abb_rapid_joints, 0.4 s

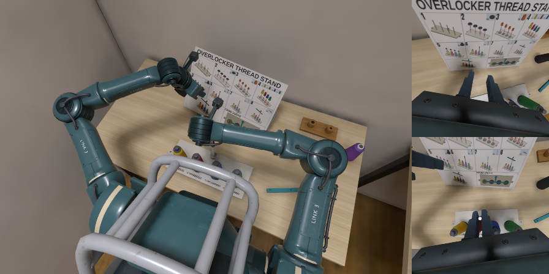R joints 107 -1 -86 100 -100 91 91, 399 111 266, 46 8 -89, 17 -99 0, 8. L joints 113 55 -100 105 -87 71 26, 528 220 272, 43 -19 -88, -41 -91 0, 29. Torso joints 374. Base. Camera 70 -53 963, 38 22 -90, 41 -91 -5
T_ROB_R: MoveAbsJ [107.4,-1.1,-86.3,99.8,-100.0,91.1,91.4], vmax, fine, tool0;
T_ROB_R: g_MoveTo 7.5;
T_ROB_L: MoveAbsJ [112.8,55.2,-99.5,104.5,-87.3,70.6,26.1], vmax, fine, tool0;
T_ROB_L: g_MoveTo 29.1;
Set_torso [373.6];
Set_base [0.0,0.0,0.0];

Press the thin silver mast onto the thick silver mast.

T_ROB_R: MoveAbsJ [107.3,-1.1,-86.2,99.5,-99.7,91.0,91.2], vmax, fine, tool0;
T_ROB_R: g_MoveTo 21.5;
Set_base [0.1,0.1,0.0];
